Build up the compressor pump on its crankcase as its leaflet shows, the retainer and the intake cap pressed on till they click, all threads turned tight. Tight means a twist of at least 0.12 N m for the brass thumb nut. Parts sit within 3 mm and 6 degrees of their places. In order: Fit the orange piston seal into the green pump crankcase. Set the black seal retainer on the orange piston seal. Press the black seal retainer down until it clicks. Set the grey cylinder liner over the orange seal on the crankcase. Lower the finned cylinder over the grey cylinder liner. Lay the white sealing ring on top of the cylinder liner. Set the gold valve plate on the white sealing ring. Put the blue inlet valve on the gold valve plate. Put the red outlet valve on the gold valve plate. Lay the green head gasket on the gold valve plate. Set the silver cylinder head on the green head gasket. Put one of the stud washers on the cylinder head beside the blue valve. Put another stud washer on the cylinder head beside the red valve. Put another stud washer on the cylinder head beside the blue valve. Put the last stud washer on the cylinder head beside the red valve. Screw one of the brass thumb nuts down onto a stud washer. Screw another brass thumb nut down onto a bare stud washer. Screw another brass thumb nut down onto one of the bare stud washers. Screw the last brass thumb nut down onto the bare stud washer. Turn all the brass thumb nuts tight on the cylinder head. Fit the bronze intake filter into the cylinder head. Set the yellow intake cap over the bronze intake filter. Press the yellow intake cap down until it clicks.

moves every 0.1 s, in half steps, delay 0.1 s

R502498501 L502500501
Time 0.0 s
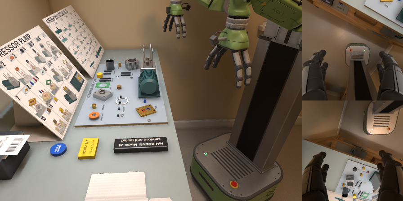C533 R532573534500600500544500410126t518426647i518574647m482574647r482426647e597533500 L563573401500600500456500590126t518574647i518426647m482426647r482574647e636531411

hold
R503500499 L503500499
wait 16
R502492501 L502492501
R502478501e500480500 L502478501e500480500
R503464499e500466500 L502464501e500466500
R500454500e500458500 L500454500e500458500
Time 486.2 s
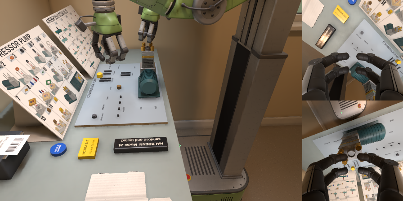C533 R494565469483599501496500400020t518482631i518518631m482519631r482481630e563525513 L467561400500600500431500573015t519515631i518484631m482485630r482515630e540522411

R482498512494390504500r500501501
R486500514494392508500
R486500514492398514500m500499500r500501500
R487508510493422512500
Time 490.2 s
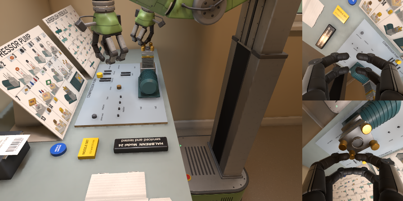C533 R488570477477596515443500418010t518486632i518512630m482505629r482495629e563528513 L468561400500600500431500573015t519515631i518484631m482485630r482515630e540522411

hold
hold
hold
R501500509500524500500
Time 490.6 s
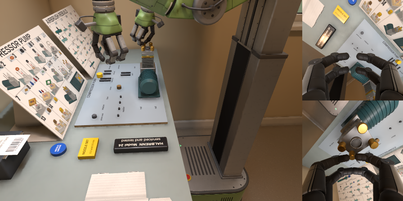C533 R488570478478596516441500419010t516486631i518512630m482505629r482495629e562528513 L468561400500600500431500573015t519515631i518484631m482485630r482515630e540522411

R504502512500544500500
R502502512500536500500
hold
Rt503520483i500472480
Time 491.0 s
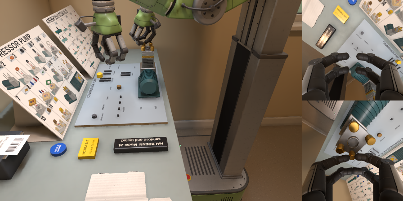C533 R489570478482596520425499434010t515486632i518512630m482505629r482495629e560528511 L468561400500600500431500573015t519515631i518484631m482485630r482515630e540522411

hold
hold
hold
hold
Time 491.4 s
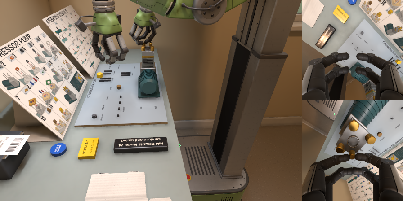C533 R489570479481596520425499434009t517487631i518513630m482505629r482495629e560528511 L468561400500600500431500573015t519515631i518484631m482485630r482515630e540522411

R501500503500500500500 L501494503
hold
hold
hold
R502500501 L502494501
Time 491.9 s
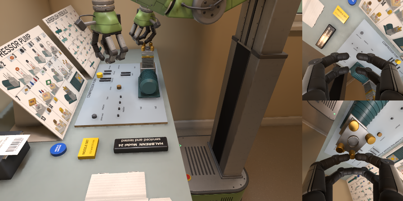C533 R489570479481596520425499434009t518487631i518513631m482505629r482495629e560528511 L467561400500600500431500573015t519515631i518484631m482485630r482515630e540521411

hold
Rr500524480
Rm500476479r500523480
Rt501519485i500473481m500478481r500522481
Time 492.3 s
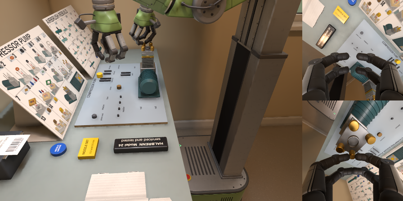C533 R489570479481596520425499434010t519487631i518513631m482505629r482495629e560528511 L467560400500600500431500573015t519515631i518484631m482485630r482515630e540521411

R501500503t500510493i500485492m500489492r500511492 L502498501
R502502505500502500500t499500500i500499500m500502500r500498500
Rt499499500i500501500m500504500r500496500
R501502507500504500500t500498500i500502500m500505500r500495500
R500496506500502500500t500497500i500503500m500504500r500496500
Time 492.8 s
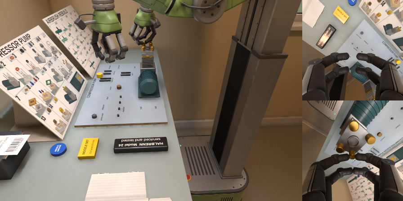C533 R489570479482596520424499435012t518486631i518514631m482508629r482491629e560528511 L467560400500600500431500573015t519515631i518484631m482485630r482515630e540521411

R500484504500498500500t500496500i500504500m500504500r500496500
R503474499499484497500t500495500i500508500m500510501r500491501
R502472494499464493500t500497499i500505500 L504498502
R504480491498436490500t500499499i500501500r500494501
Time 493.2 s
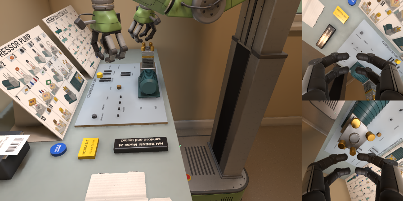C533 R488566479482597518432501426023t518481631i518520631m482516630r482484630e560526511 L467560400500600500431500573015t519515631i518484631m482485630r482515630e540521411

R504492491495410487500t500501500i500498500
R503498488494396489500r500499501
R501498487494392493500
R501498487494392500500m500499501e517490511
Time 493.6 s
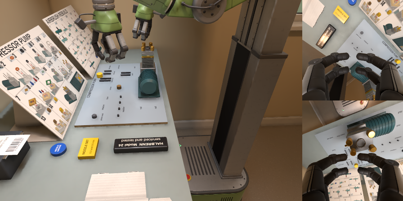C533 R489565476483598501496501400021t518482631i518518631m482519630r482481630e563525513 L468560400500600500431500573015t519515631i518484631m482485630r482515630e540521411

R503500488492392503500m500499500r500501500
R504500486492394508500
R503500488492398514500
R502506490495420513500
